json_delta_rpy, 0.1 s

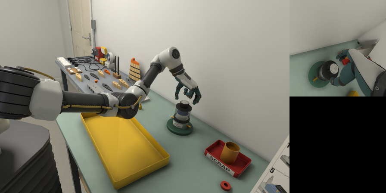R 512 -600 173, -1 0 -100, -12 -99 0, 69, tips 14 5 124, 25 89 125, 7 89 125, -10 42 59, -21 40 54. Base. Camera -242 -536 552, 87 16 -47, 22 -97 8

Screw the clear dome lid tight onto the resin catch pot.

{"arm": {"position": {"x": -12.1, "y": -7.9, "z": 13.0}, "rotation": {"roll": 0.0, "pitch": 0.1, "yaw": 2.0}, "grip": 0.74, "ring": {"ring_x": 0.0, "ring_y": 1.0, "ring_z": 2.6}}}
